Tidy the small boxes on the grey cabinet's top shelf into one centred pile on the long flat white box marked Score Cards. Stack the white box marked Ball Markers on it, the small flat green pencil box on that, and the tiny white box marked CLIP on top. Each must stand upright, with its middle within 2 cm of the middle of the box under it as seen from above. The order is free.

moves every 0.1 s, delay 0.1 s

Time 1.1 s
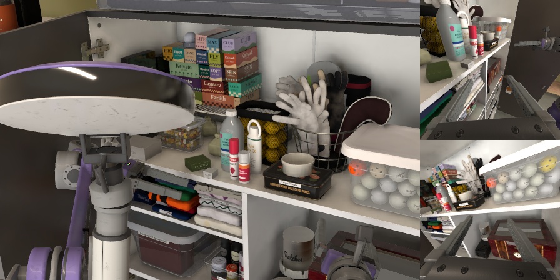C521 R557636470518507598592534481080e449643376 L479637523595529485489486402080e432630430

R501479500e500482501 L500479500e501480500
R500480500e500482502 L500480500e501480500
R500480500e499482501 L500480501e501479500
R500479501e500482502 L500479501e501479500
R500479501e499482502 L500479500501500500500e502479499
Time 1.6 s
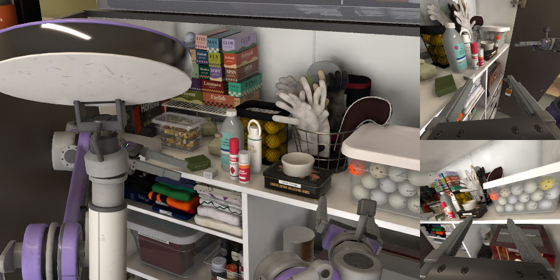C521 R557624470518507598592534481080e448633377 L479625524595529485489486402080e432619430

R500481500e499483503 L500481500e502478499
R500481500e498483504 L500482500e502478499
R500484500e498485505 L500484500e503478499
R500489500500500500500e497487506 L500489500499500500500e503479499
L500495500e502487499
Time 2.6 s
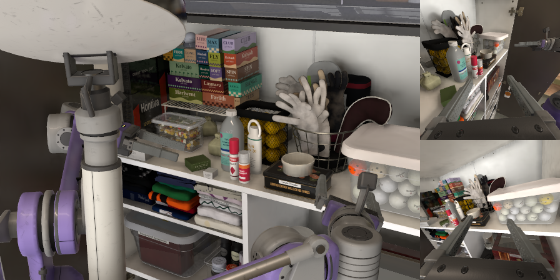C521 R556613469518507598592534481080e447622380 L478615523595529486489486402080e434604430

L503499504500499501500
L503497502500497501492
L505493503501493502500
L509491507501490503487
L513489511501487504500
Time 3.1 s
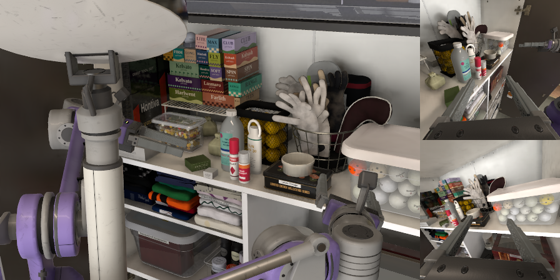C521 R557613470518507598592534481080e447622380 L481613525595532493497487401065e434604428

L515487513501485505490
L514486512501484505500
L513485512501484505491
L513485512502484505500
L514486513502484505494
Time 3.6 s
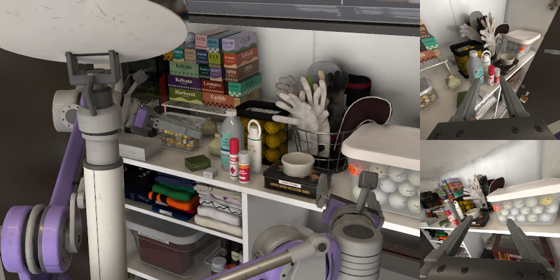C521 R557613470518507598592534481080e447622380 L489606532589541520526490404044e432605420

L513486513501484505500
L512486512501484505500
L512486512502484505500
L512487512502485505500
L512489512501487504500
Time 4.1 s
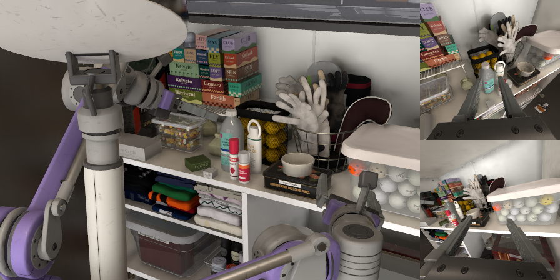C521 R557613470518507598592534481080e447622380 L496598538574548546554497416038e425606419

L512492512501490503500
L510496510501494501500
L507499506
L504500504
L502500502
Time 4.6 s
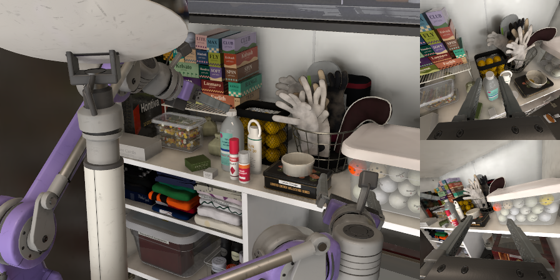C521 R557613470518507598592534481080e447622380 L501596543566550556565500424038e421604425

hold
hold
L502502502
L505504505
L508507507
L510509509
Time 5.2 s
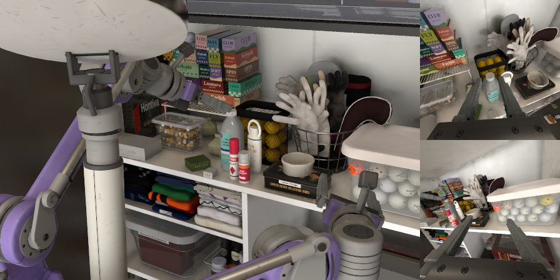C521 R557613470518507598592534481080e447622380 L503597544566550556565500424038e422604426

L511509510
L511508510
L509507507
L506505505501500501500
hold
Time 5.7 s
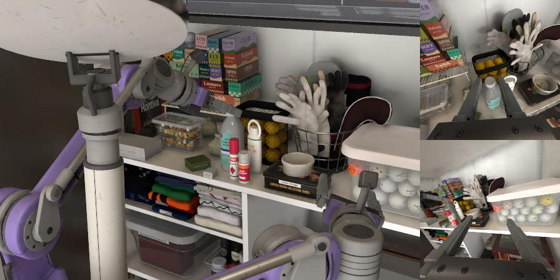C521 R557613470518507598592534481080e447622380 L509601549566550556565500424038e422604430

L500501501500500500500
hold
L500500500500500500497
L500500500500500500497
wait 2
L500500500500500500497
